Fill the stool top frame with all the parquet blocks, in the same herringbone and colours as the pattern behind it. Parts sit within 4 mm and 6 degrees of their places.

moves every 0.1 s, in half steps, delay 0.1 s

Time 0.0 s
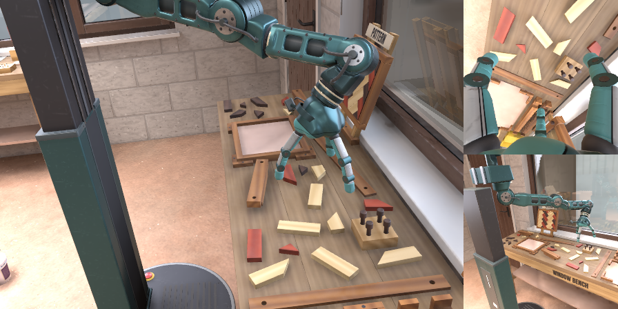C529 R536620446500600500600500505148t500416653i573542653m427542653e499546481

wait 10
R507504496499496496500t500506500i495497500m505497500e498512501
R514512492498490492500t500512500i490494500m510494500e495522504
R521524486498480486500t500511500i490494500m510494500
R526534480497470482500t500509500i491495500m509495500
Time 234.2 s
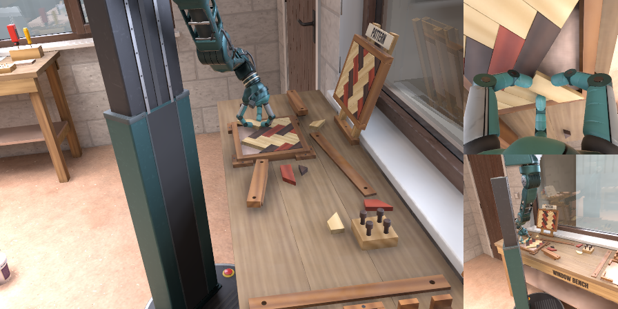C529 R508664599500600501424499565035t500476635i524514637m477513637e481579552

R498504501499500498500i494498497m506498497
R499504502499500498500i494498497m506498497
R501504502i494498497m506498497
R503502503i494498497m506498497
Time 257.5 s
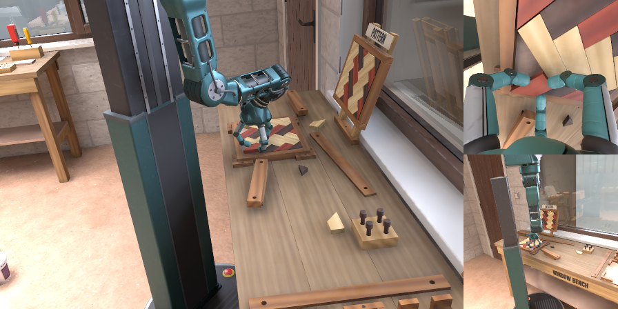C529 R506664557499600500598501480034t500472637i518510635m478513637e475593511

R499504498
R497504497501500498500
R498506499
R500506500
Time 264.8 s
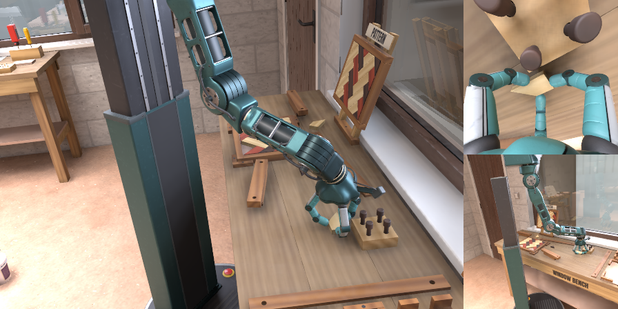C529 R548670458500600499418500443035t500472637i521512637m477513638e488589490

Rt500500499i495497500
Rt500503499i498499499m504498499
Rm505497499
R499500502m504497498
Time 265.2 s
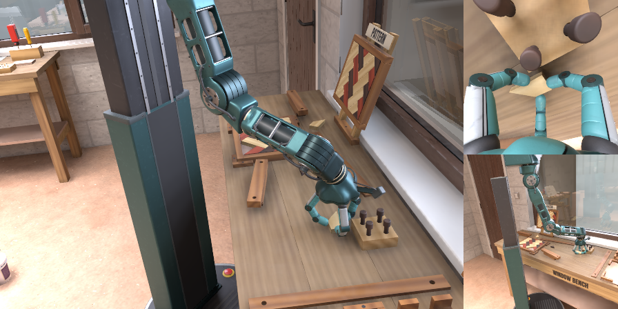C529 R548670458500600499418500443033t500472637i517510636m477513637e488589490

R490494507i500500499
R482484511
R478464512
R480444512
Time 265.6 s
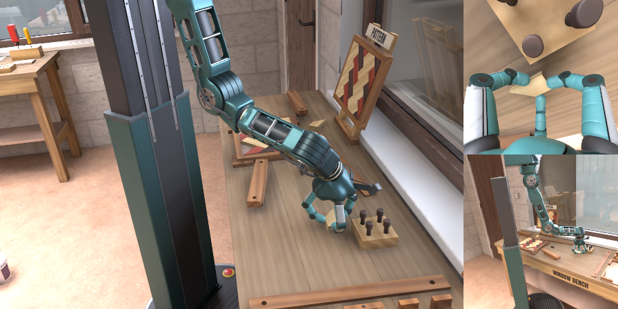C529 R546668460500600499418500443033t500472637i517510635m478513637e485590492

R497432503
R516432491
R523446485
R522464488
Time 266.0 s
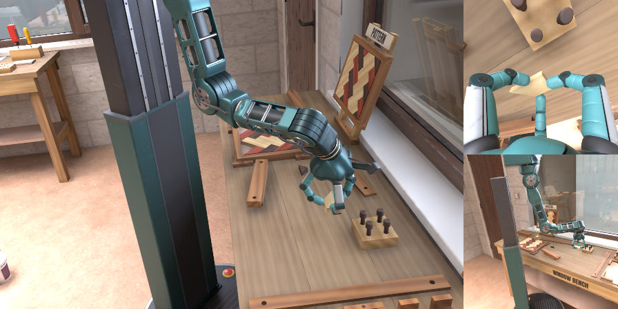C529 R546654460500600499418500443033t500472637i517510635m478513637e482591495

R512482492
hold
hold
hold
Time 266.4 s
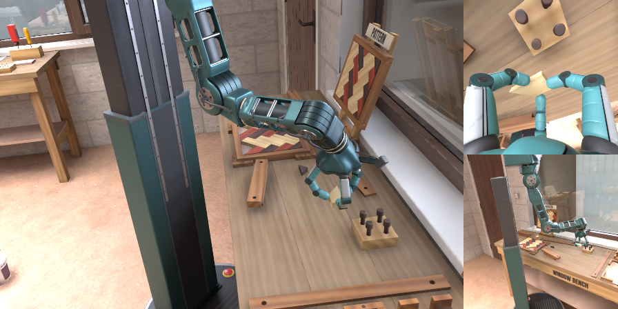C529 R548651458500600499418500443033t500472637i517510635m478513637e485591493

B500500501
R502500499 B495500507
B487500517
R499498502 B477500527
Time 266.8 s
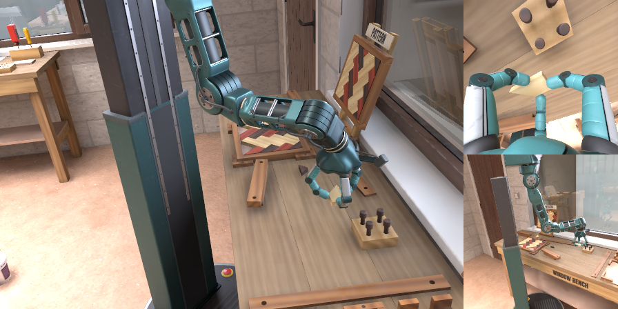C529 R549651461500600500419500441033t500472637i517510635m478513637e485591493

R496496507 B469499534
B460499543
Rt500503498m503497499 B453499552
B448498560
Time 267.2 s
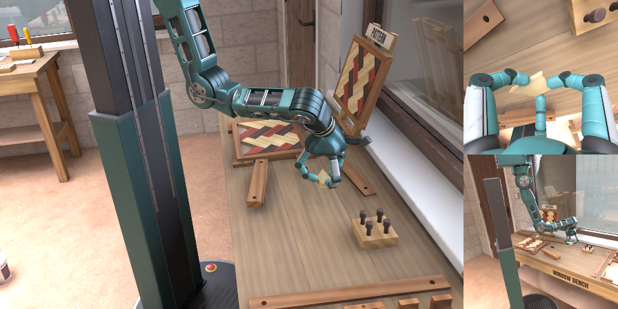C529 R544651483500600499428499430033t500472637i517510635m478513637e477591504

B444498569
B442498573
B441498574
R498500501 B441497577
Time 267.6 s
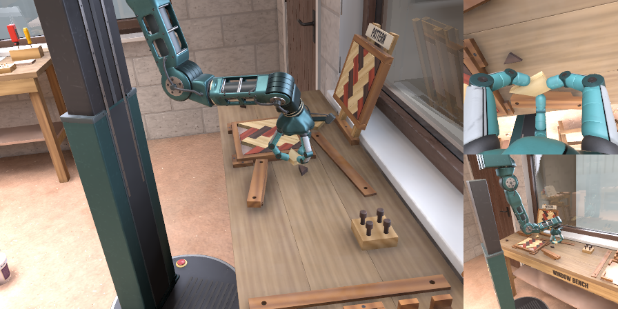C529 R529651514500600499444499417033t500472637i517510635m477513638e460591521

B444497575
B448498571
B454498562
R503500497 B460499554
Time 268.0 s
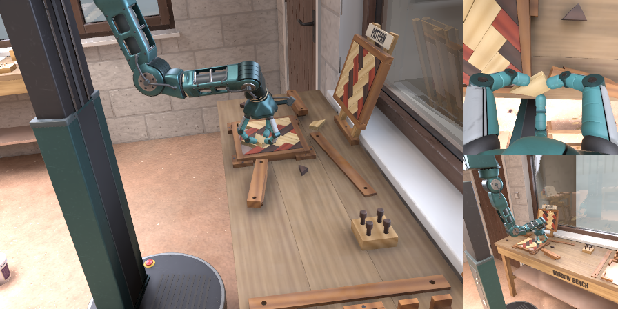C529 R508651542500600499463499407033t500472637i517510635m477513638e438591535

B468499544
B477500533
B487500520
R506502498 B496500511
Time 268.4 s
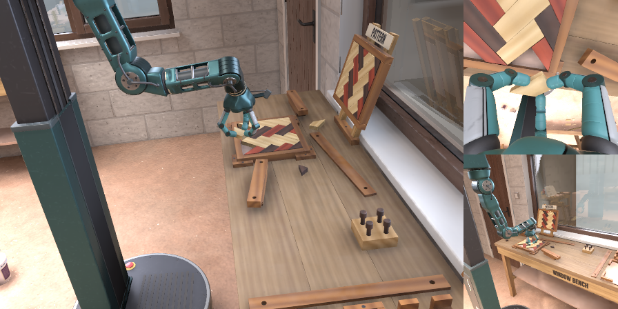C529 R494650555501600499474500403033t500472637i517510635m477513638e424591540

R505504496 B506500514
B517501527
R504502501 B528501544
B537502558
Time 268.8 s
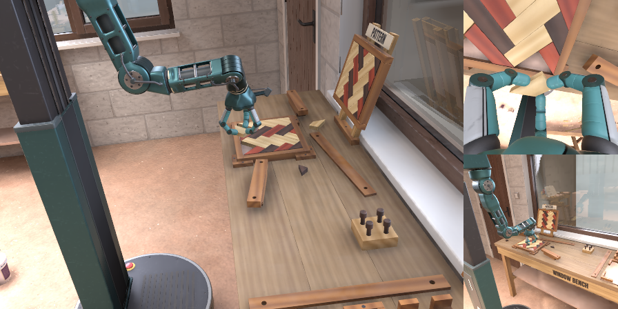C529 R497650560501600500479500402033t500472637i517510635m477513638e426591542

R505502505 B544503568
B549504574
B551504575
R499500502 B551504574
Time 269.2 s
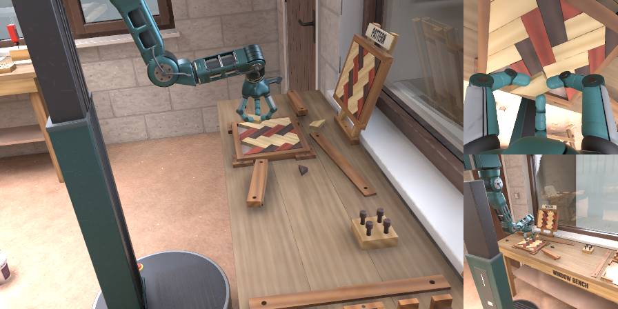C529 R510651585500600500498500400033t500472637i517510635m477513638e442591552

R498500501500498500500 B548504570
B543503563
R498498499500500500500 B535503551
R498498499 B526502536
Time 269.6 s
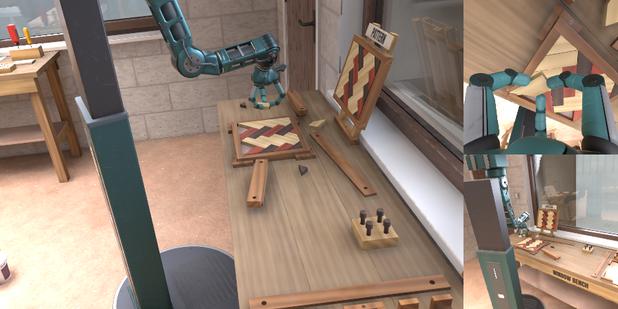C529 R518651612500600500518500402033t500472637i517510635m477513638e459591567

B515501520
hold
R496496495
hold
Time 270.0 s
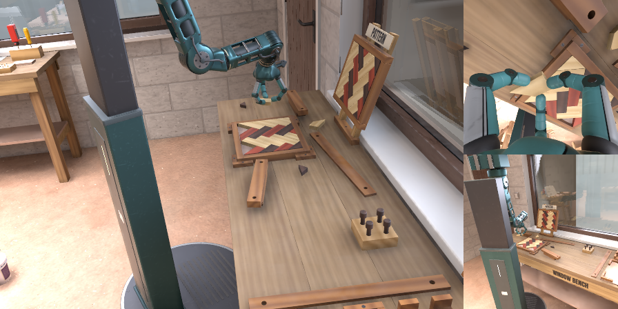C529 R520651620500600499523499403033t500472637i517510635m477513638e464591573

Rm504497497
R502502501
hold
hold
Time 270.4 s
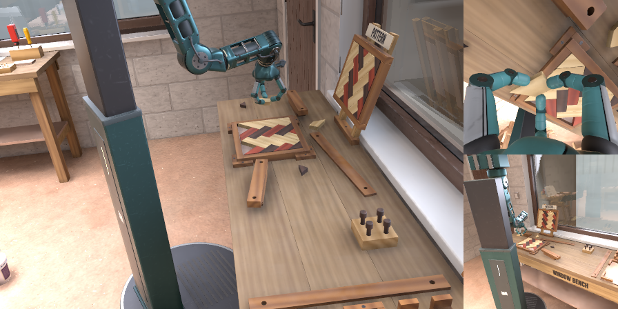C529 R519651619500600500523500403033t500472637i517510635m477513637e464591573

hold
hold
R492494492500504500500
R483490484500508500500
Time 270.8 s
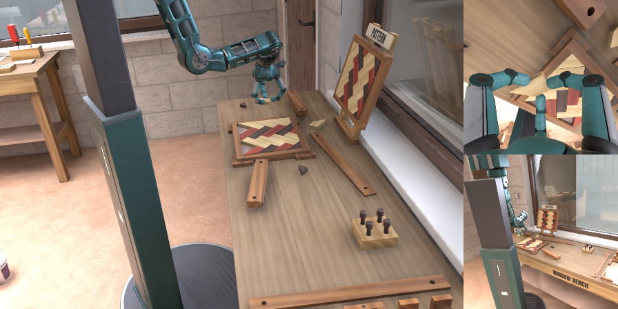C529 R519650619500600500523500403033t500472637i517510635m477513637e464591573

R469490471500516500500
R456494460500524500500
R437500445500532500500
R426508437500536500500
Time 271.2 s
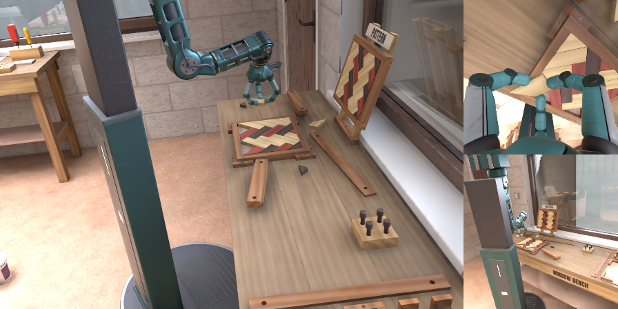C529 R512649612500600500510500400033t500472637i517510635m477513637e455592568

R431518438500534500500
R442526448500528500500
R459532464500522500500
R475534478500514500500
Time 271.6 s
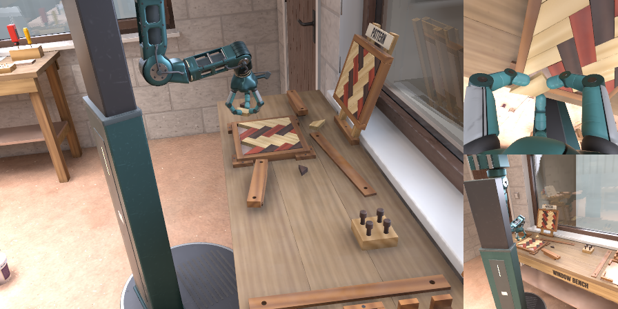C529 R498653600500600500487500401033t500472637i517510635m477513637e436592560

R488528487
R495518495498502501500
hold
R500502500500500500500
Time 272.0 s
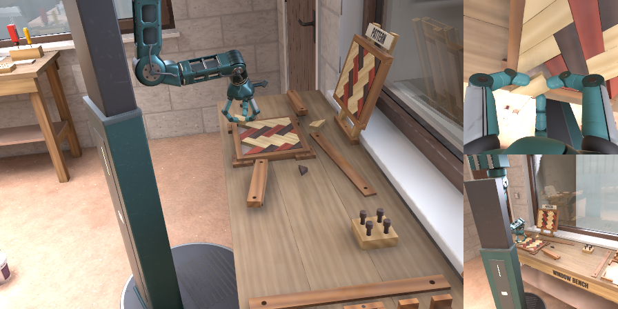C529 R496658598500600500482500402033t500472637i517510635m477513637e431591559

hold
hold
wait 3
R502506499500502500500
R504512499501504502500
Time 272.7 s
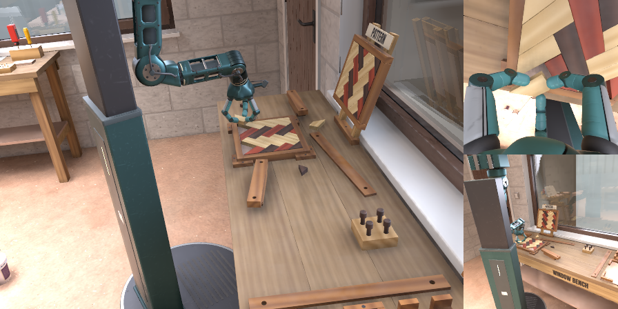C529 R496658598500600500482500402033t500472637i517510635m477513637e431591559

R504518499501506502500
R501520498501506502500
R501516498
R502512499
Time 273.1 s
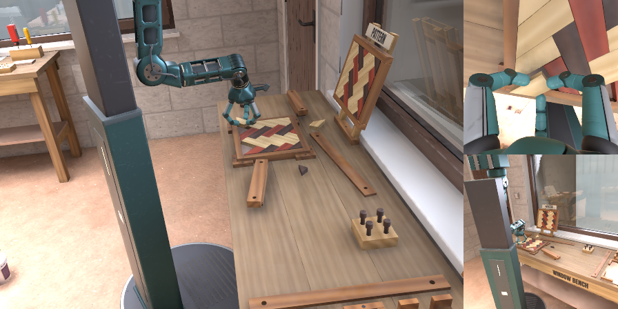C529 R496661598499600500479500402033t500472637i517510635m477513637e432592559

R500510500
R500510500
hold
R504502499
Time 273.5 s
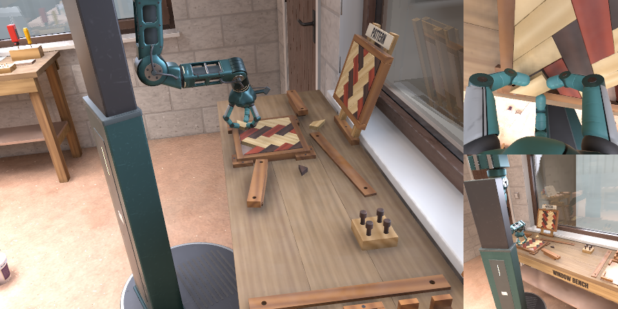C529 R496664597499600500478500402033t500472637i517510635m477513637e432592559

R503500497
R503500497
R502502499499500498500
R500504500
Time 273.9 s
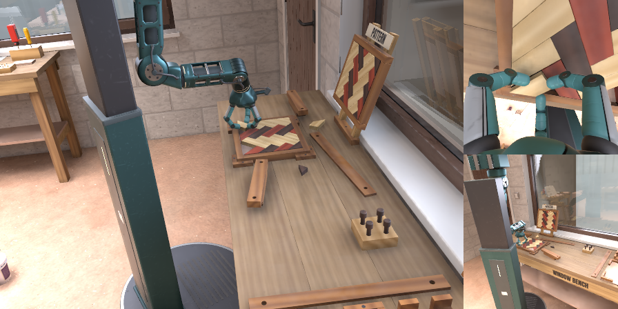C529 R497664597499600500478500402033t500472637i517510635m477513637e433592560

R498506501497500497500
R498506501
R499506502
R501504502
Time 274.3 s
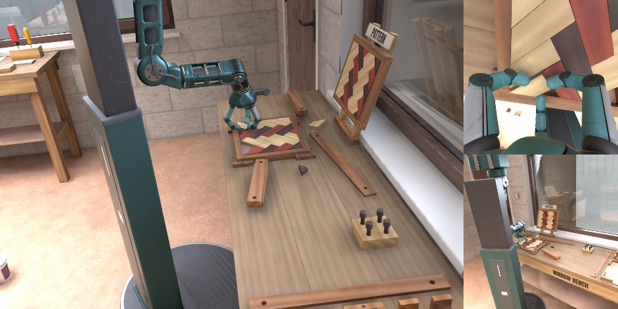C529 R497665597501600499478499402033t500472637i517510635m477513637e432592559

hold
R502502499m503497498
hold
Rt500502499m503497498
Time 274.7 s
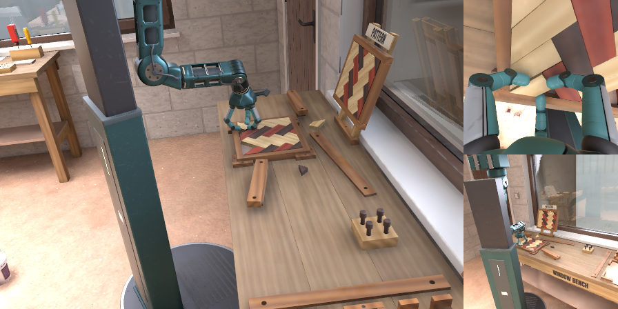C529 R497666597501600499478499402033t500472637i517510635m477513637e432592559

R500500500t500501500m501499500
Rt500499500m499500500
Rt500498500i501501500m499501500
Rt500497500i502501500m498501500
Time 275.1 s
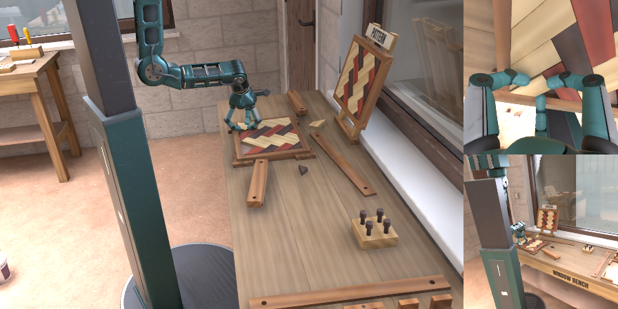C529 R497666597501600499478499402033t500472637i517510635m477513637e432592559

Rt500497500i503502500m497502500
Rt500494501i507504500m495503499
Rt500494502i509505501m496502500
hold
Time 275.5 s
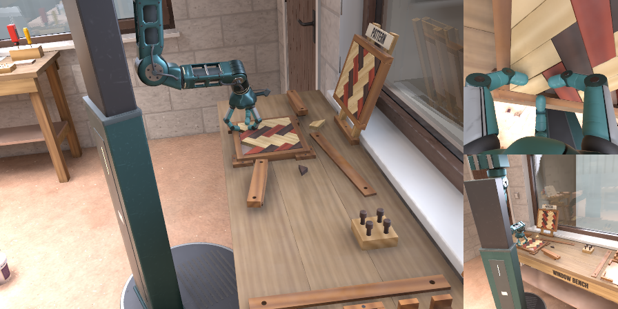C529 R497666597501600499478499402040t500468636i520512635m474515637e432592559

Rt500497502i505503501
Rt500498502
Ri501501501
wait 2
R501488504t500499502
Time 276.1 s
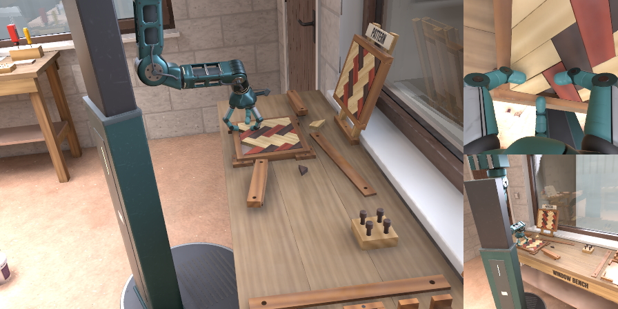C529 R497665597501600499478500402050t500465638i528516637m472516637e432592559

R500472508500496500500t500499501
R499454525499490498500t500501500
R498446546500482500500t500505497i498499499m502499499
R499446577500472500500t500510497i493496499m507496499
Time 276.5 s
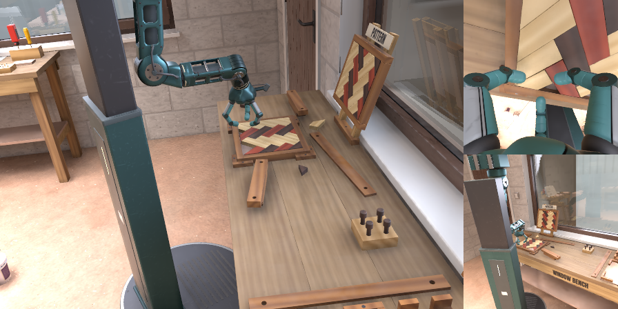C529 R497660600501600499481500402050t500465639i528516637m472516637e432592559

R499452602501464502500t500502499i499499499m501499499
R498466619501458502500t500505497i493496496m507496496
R499478623501454502500t500499500i497498500m503498500
R498490625501454502500t500506500
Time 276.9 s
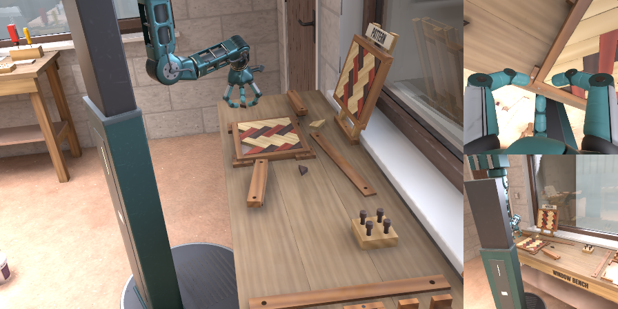C529 R497650619501600499505499400040t500471636i524514635m476514636e444593562

R497500623501454502500i498499502m502499502
R497514623501454502500i498499501
R498524619502456501500t500500499i497498499m503498498
R499534600502464501500t500506496i490494494m510494494
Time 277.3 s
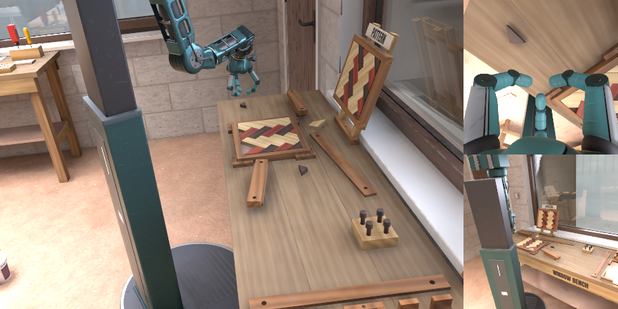C529 R496650645501600499538498407031t500476636i520512636m480512637e459591579

R498540575502472501500t500500499i498499499m502499499
R499540548502482501500t500504499i495497498m505497498
R499534525502490501500t500498503i505503504m495503504
R501526510i504502503m496502503
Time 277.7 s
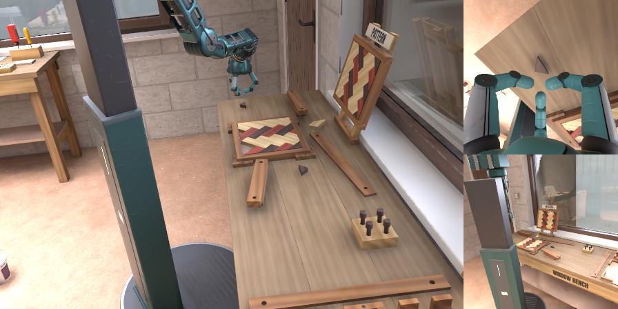C529 R495658662500600499557499418021t500479634i515509634m485509634e468584595

R501516502502498499500
R502508499
hold
R500500500
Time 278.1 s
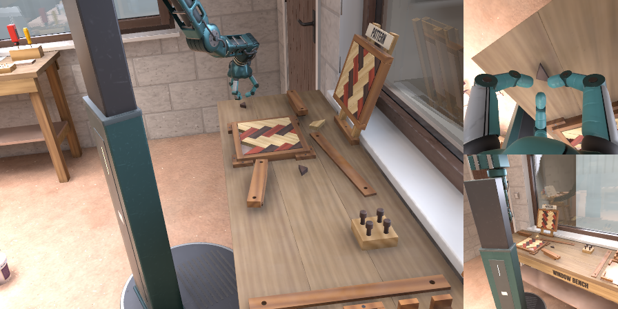C529 R495662663500600500559500419027t500478637i519511637m481511637e470582598

hold
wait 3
R500508500
R502516499
R502524499
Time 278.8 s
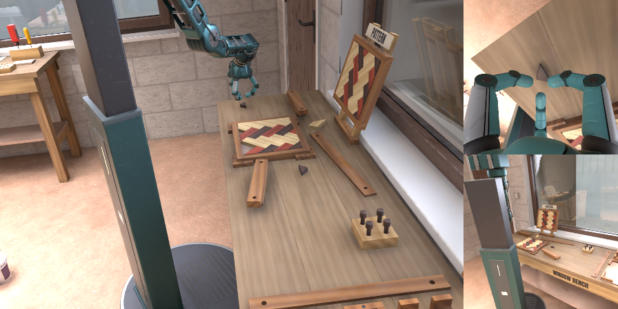C529 R495663663500600500559500419027t500477637i519511637m481511637e470582598

R502528499
R500528500
R500522500500502500500
R500514500
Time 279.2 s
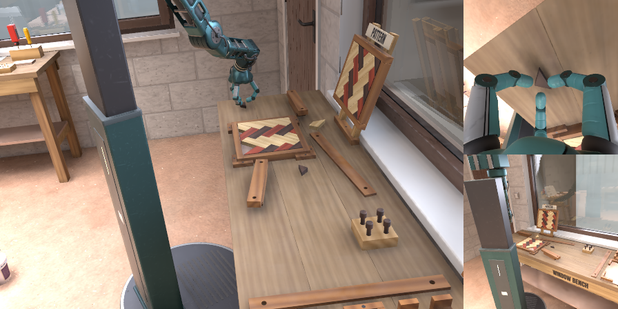C529 R496668663500600500559500419027t500477637i519511637m481511637e472580601

R500506500t500504500i497498500m503499500
Rt500506500i495497500m504497500
hold
Rt500504500i495497500m505497500
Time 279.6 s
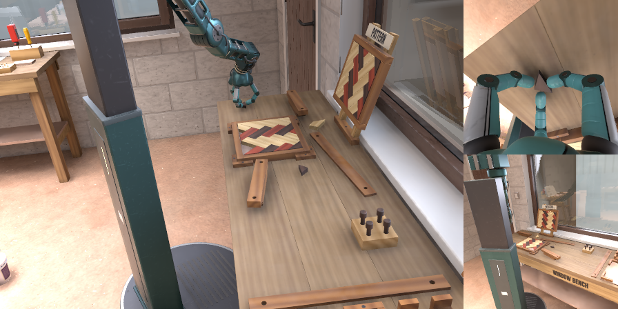C529 R496670663500600500558500418022t500481637i517510637m483510637e473579602

Rt500504500i495497500m505497500
Rt500499500i499500500m501500500
R500502500t500501498i498499497m503498497
hold
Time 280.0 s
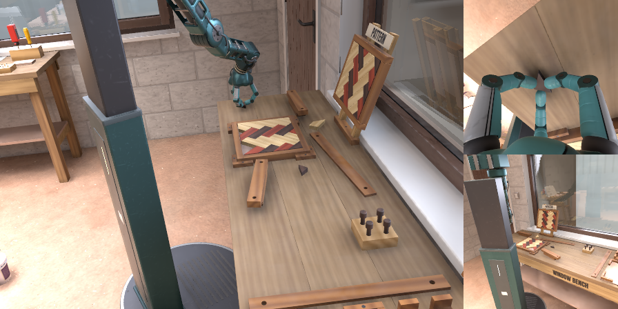C529 R496670663500600500558500418016t500483638i514508638m486508638e473579602

R500500500m502499498
R500492500500498500500i498499499
R499482498500496500500
R499464490500486500500
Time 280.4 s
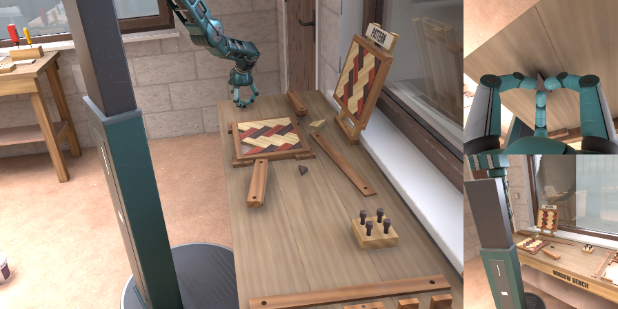C529 R496669663500600500558500419016t500483636i514508636m486508637e472579602

R500448477500472500500
R499442459500452500500
R497446445500432500500
R497456438500422500500
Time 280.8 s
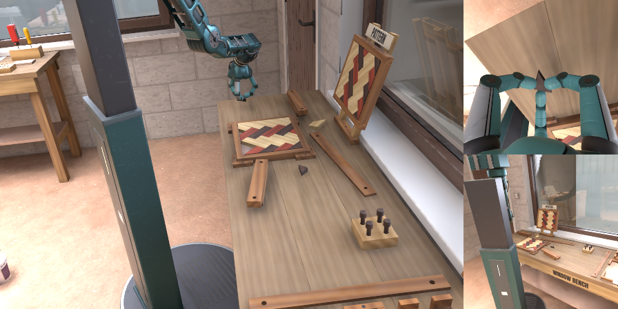C529 R495660658500600500573500432016t500483636i514508636m486508637e470583596

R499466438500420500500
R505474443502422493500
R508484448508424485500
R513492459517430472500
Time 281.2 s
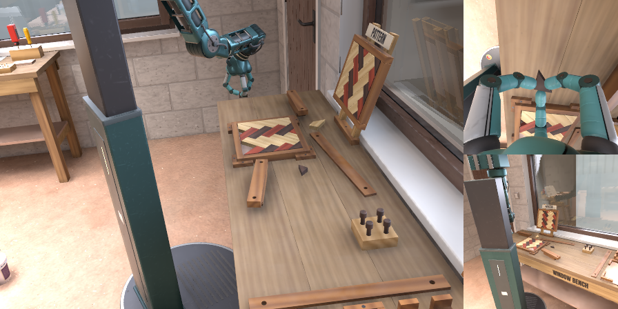C529 R496652646502600503598498481016t500483636i514508636m486508637e469585591

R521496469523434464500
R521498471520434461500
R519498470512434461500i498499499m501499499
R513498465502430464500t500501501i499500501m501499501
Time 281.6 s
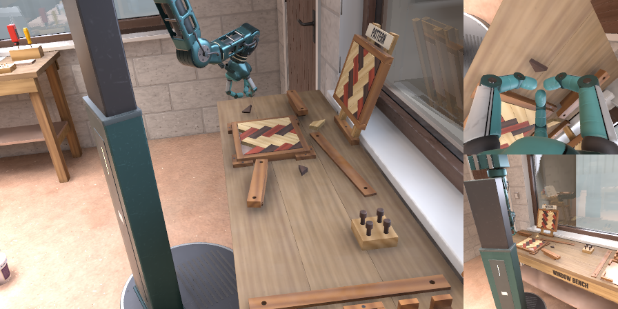C529 R500651639519596522593475527013t500484635i512507635m487507636e461590582

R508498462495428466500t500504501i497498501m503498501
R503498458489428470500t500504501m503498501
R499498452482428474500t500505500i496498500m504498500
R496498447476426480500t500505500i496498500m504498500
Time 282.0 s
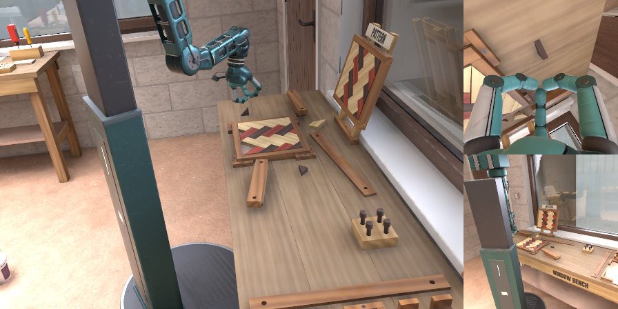C529 R502650631528590533560457568007t500487636i510506636m490506636e454592574

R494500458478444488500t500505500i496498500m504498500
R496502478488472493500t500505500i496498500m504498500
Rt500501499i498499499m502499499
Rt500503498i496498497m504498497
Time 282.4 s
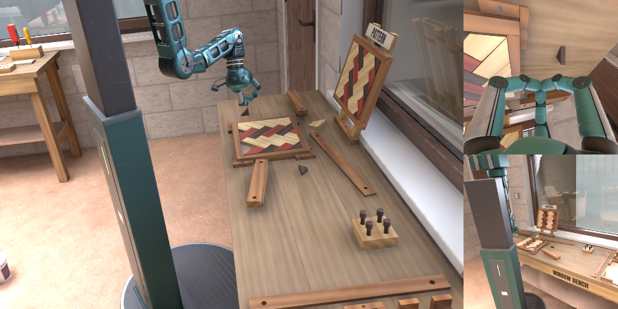C529 R501650623524592531524463590000t500492637i507504637m492504638e450593569

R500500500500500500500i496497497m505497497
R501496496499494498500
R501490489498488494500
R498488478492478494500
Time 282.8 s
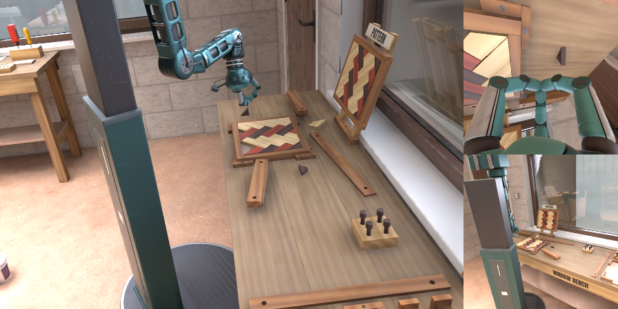C529 R501650623524592532522463590000t500492637i507504637m493504638e450593569

R492492465484466496500m504498497
R488496449477456498500t500501498i499499498m501499497
R484502434469448502500t500494499i505503499m495503498
R481510426464444506500t500489500i510506500m490506499
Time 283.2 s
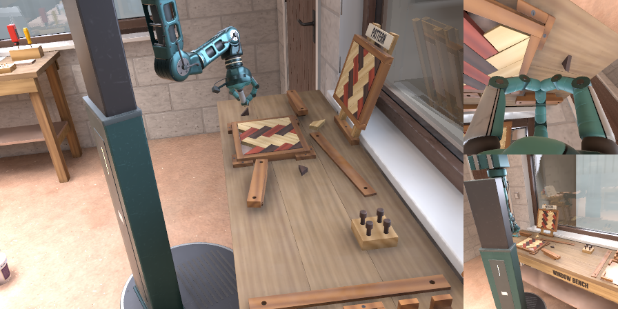C529 R500648615521594528500472596000t500492637i507504637m493504637e447593565

R480514422463444510500t500489500i510506500
R480520429468448513500m493504501
R482528436472452512500
R487534452482462509500
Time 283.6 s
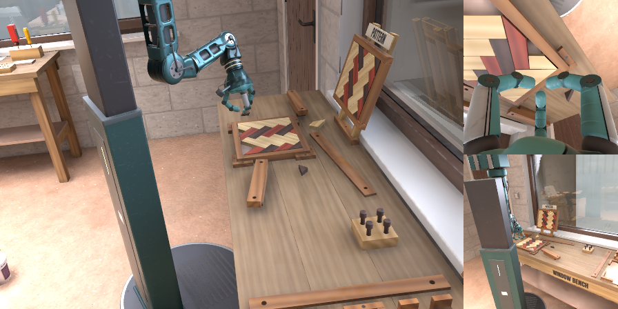C529 R496651600507599510463494593021t500480637i516509636m484509636e443593560

R491536467490474507500
R495530483493486504500
R498518494496494501500
R500508500
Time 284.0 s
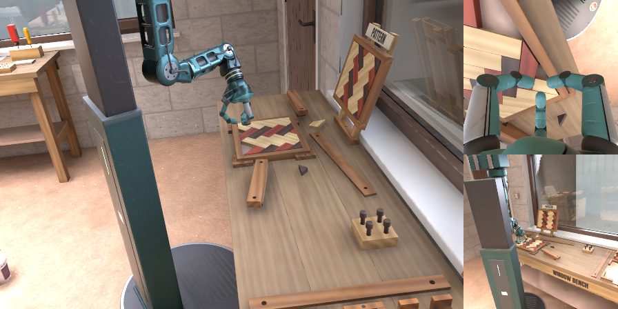C529 R493658591500600500445500583024t500480636i517510636m482510637e440593557

hold
hold
hold
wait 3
R502508501
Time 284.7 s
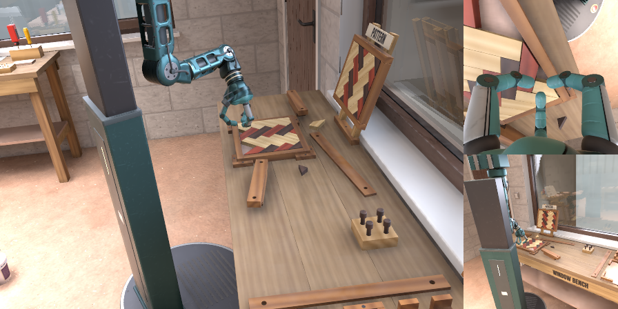C529 R493659591500600500444500583024t500480636i517510636m482510637e440593557

R503516503500498500500
R503524503
R501528502
R500526500
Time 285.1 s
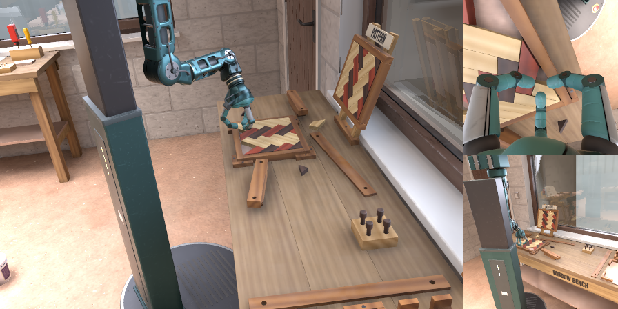C529 R494663592500600500443500582024t500480636i517510636m482510637e441593558

R500520500
R500514500
R500508500
hold
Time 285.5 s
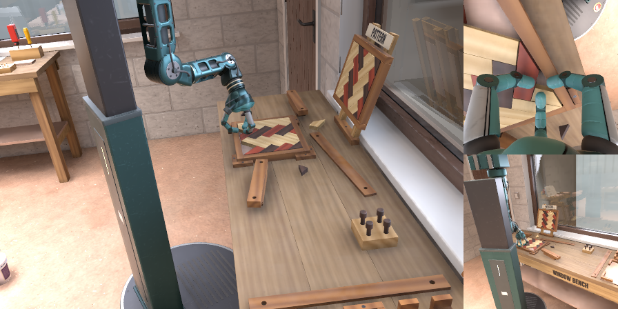C529 R494666592500600500444500583023t500480636i517510636m483510636e441593559

Rt500504501i496498500m503498501
hold
Rt500504501i496498500m503498501
Rt500503501i496498500m503498501
